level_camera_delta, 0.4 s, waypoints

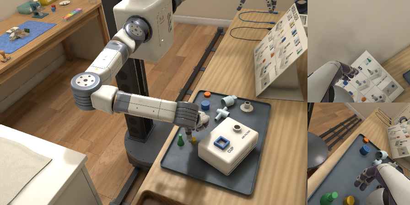R 69 738 672, 0 100 0, 42 -1 91, 43, tips 15 18 124, 23 75 125, 6 76 125, -10 40 66, -21 39 59. L 346 425 1004, 0 100 0, -91 0 42, 96, tips 15 12 123, 21 -106 124, 4 -106 125, -13 -107 122, -28 -104 102. Camera 796, -7 65 76, 99 10 0

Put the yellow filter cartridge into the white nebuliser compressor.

R501515500499499501490t500505500i500495500m500495500r500500500l500500500 L500500500
